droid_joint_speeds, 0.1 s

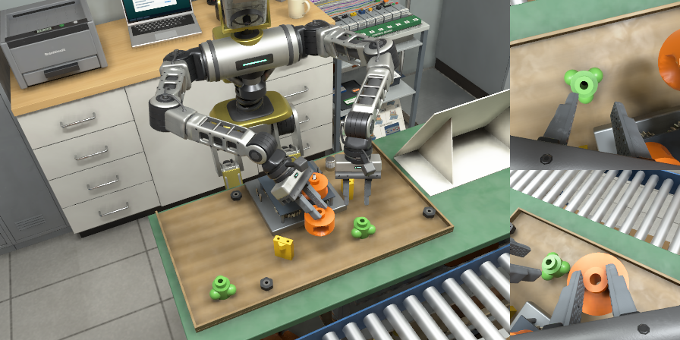R joints 99 18 -101 67 -81 42 2, 646 5 160, 49 50 -72, 72 -69 1, 26. L joints 103 21 -107 63 -78 71 20, 610 122 120, 22 -9 -97, -35 -94 0, 39. Torso joints 415. Base. Camera 1457 -288 1065, -74 14 -66, 26 96 -9

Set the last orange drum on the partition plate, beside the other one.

[0.80, 0.23, -0.57, 1.22, -1.02, 0.06, 2.37, 0.85, -0.15, -0.07, 0.00, -0.32, 0.01, -0.08, -0.09, 0.64, -0.003, 0.000, 0.000, 0.00]
